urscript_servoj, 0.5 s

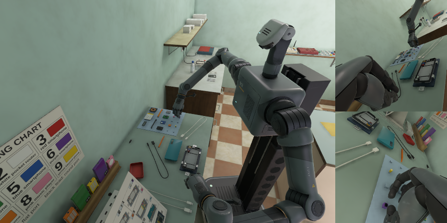R joints -10 92 -24 115 112 -31 -56, 404 -367 851, 0 1 -100, 57 82 1, 4, tips 17 32 108, 25 61 109, 6 44 75, -13 40 67. L joints -11 39 16 99 -78 87 105, 408 283 981, 8 -43 -90, -34 84 -43, 0, tips 16 -41 123, 24 -52 125, 6 -51 124, -13 -52 121. Torso joints 716. Base. Camera 530 687 1687, -3 -80 -60, -100 6 -3
servoj([-0.1683, 1.6014, -0.4129, 2.0150, 1.9621, -0.5409, -0.9762]) # right
rq_move(244) # right
set_thumb([0.017, 0.032, 0.108]) # right
set_index([0.025, 0.061, 0.109]) # right
set_middle([0.006, 0.044, 0.075]) # right
set_ring([-0.013, 0.040, 0.067]) # right
servoj([-0.1958, 0.6754, 0.2854, 1.7293, -1.3546, 1.5131, 1.8247]) # left
rq_move(255) # left
set_thumb([0.016, -0.041, 0.123]) # left
set_index([0.024, -0.052, 0.125]) # left
set_middle([0.006, -0.051, 0.124]) # left
set_ring([-0.013, -0.052, 0.121]) # left
set_torso([0.716])
set_base([0.000, 0.000, 0.0000])

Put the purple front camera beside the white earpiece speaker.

servoj([-0.1364, 1.5614, -0.4653, 2.0016, 1.8805, -0.5350, -0.9392]) # right
set_index([0.025, 0.062, 0.109]) # right
set_middle([0.006, 0.044, 0.074]) # right
set_ring([-0.013, 0.040, 0.066]) # right
set_thumb([0.016, -0.044, 0.122]) # left
set_index([0.024, -0.050, 0.124]) # left
set_middle([0.006, -0.050, 0.124]) # left
set_base([0.000, 0.000, 0.0001])
